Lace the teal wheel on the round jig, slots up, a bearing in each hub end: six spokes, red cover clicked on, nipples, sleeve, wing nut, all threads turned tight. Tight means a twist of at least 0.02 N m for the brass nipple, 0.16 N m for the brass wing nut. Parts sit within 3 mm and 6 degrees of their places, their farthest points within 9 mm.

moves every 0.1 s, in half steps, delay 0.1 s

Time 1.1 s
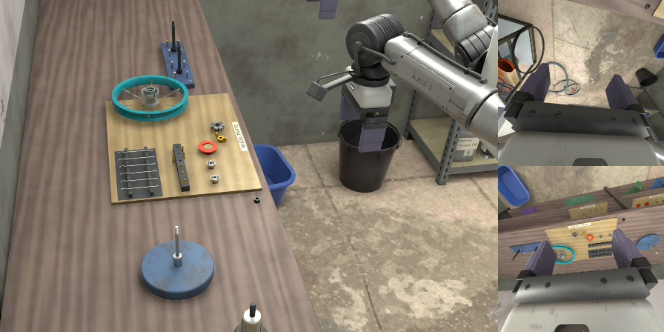C537 R549651608500600500521500402094e601622668 L557661491500600500479500598094e614629434

hold
B502500504
B509500515
B518500531
B528499547
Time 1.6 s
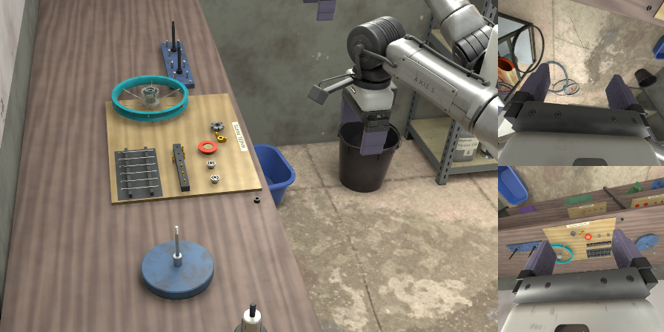C537 R544651602500600500525500403094e593622665 L557661486500600500475500597094e616629431

B535498559
B541497568
B544495573
B545492575
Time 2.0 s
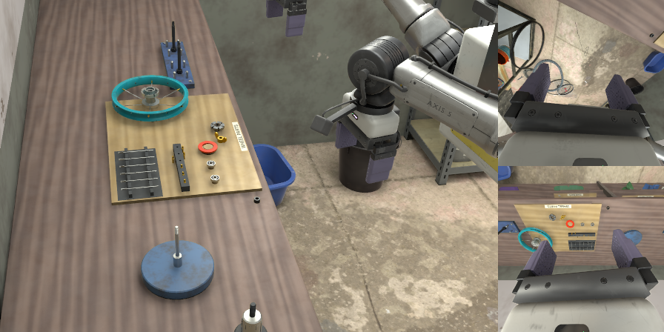C537 R517651570500600500545500411094e557622645 L554661459500600500455500589094e623629420

B542490573
B538488568
B533488559
B526490547
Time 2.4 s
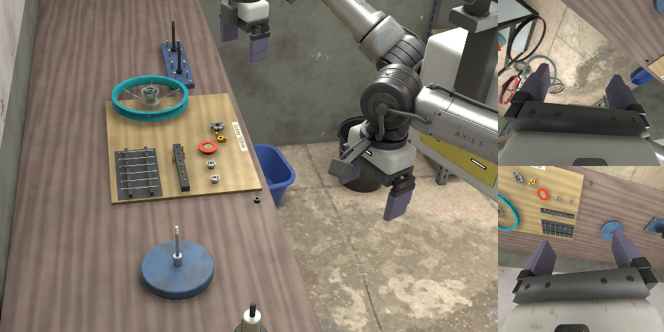C537 R499651542500600500561500421094e523622621 L556660440500600500439500579094e632629413

B517493532
B508496516
hold
hold
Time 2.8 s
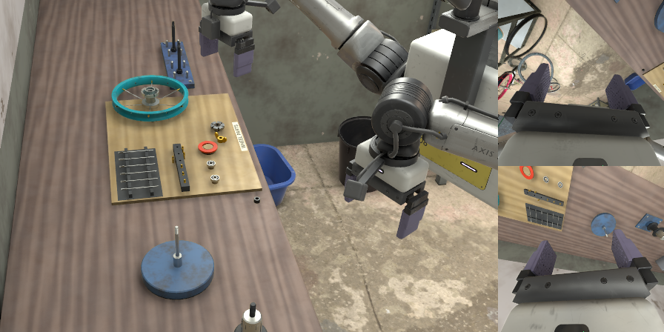C537 R496651535500600500564500423094e513622613 L558661436500600500436500577094e635629412

hold
hold
hold
hold
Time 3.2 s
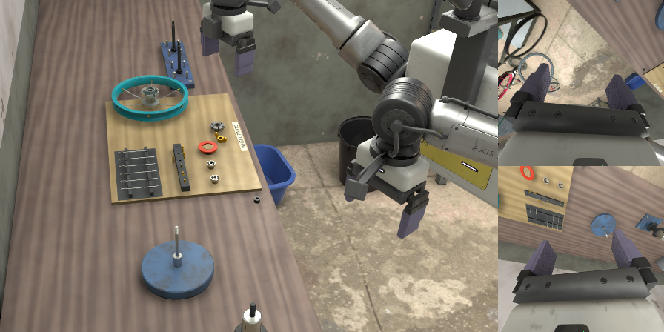C537 R496651535500600500564500423094e514622613 L558660436500600500436500577094e635629412

R500502500 L500502500
R500512500e500512500 L500512500e500512500
R500530500e500530500 L500530500e500530500
R500546500e500544500 L500546500e500544500
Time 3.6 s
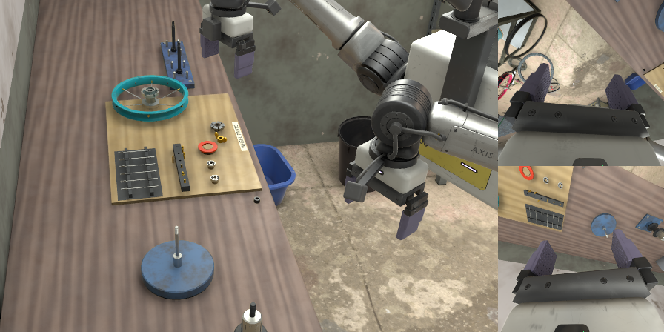C537 R496654535500600500564500423094e514625613 L557663436500600500436500577094e635631412

R500554500e497550501 L500554500e501550498
R500552500e497548501 L500552500e501548498
R500546500e499546502 L500546500e501546498
R500536500e503540499 L500536500e499540502
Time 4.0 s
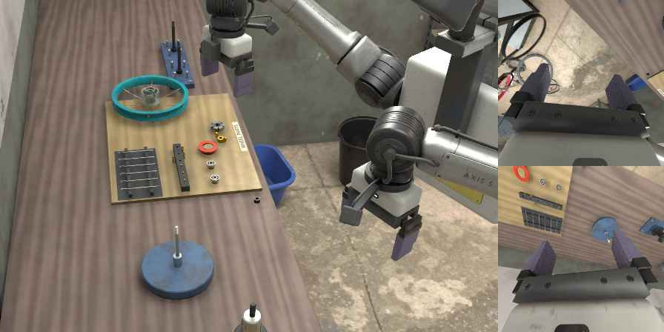C537 R496665535500600500564500423094e513635613 L557674436500600500436500577094e635641411

R500520500e504528497 L500520500e501528503
hold
hold
hold
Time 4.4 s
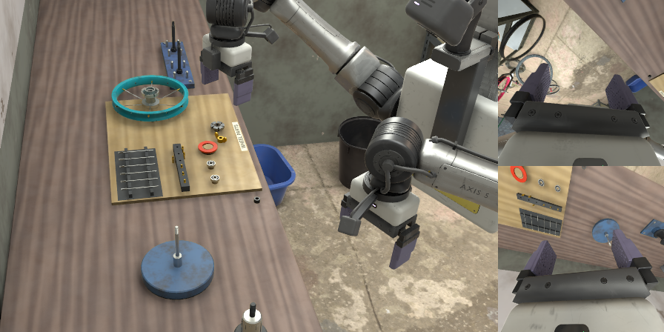C537 R496667535500600500564500423094e514639613 L557676436500600500436500577094e635645412

hold
hold
E488498
E462492
E428485
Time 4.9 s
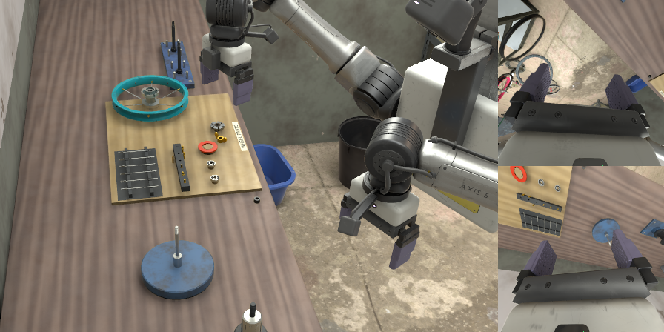C537 R496667535500600500564500423094e514639613 L557677436500600500436500577094e635645412

E399479
E385477
E390478
E415483
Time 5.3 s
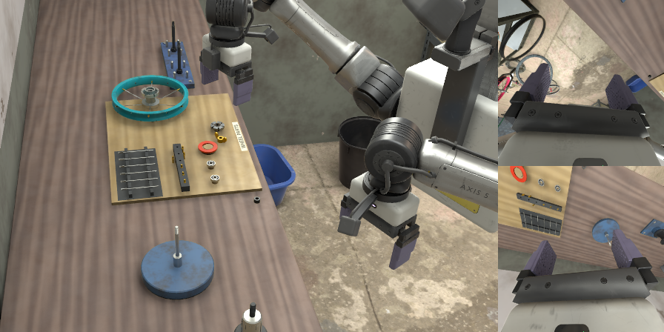C537 R496667535500600500564500423094e514639613 L557677436500600500436500577094e635645412

E449490
hold
hold
hold
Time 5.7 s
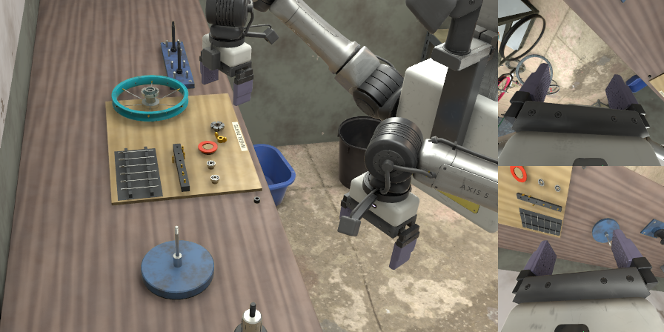C537 R496667535500600500564500423094e514639613 L557677436500600500436500577094e635645412

hold
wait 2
R500506502502502500500
R499512506504506497460
R498532513506518491460
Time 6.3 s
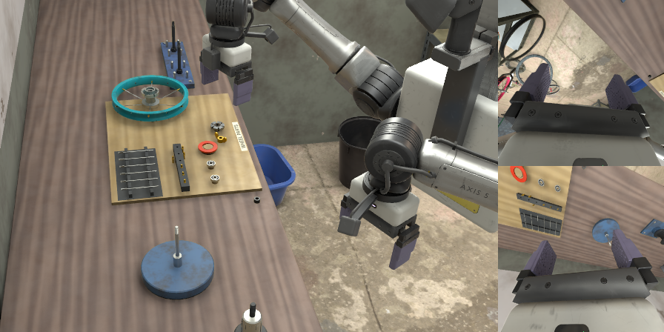C537 R496668535500600501563500423094e514639613 L557677436500600500436500577094e635645412

R498552521509530484460
R498578531512542477500e479548516
R497596537515552471500
R495608540514558465460
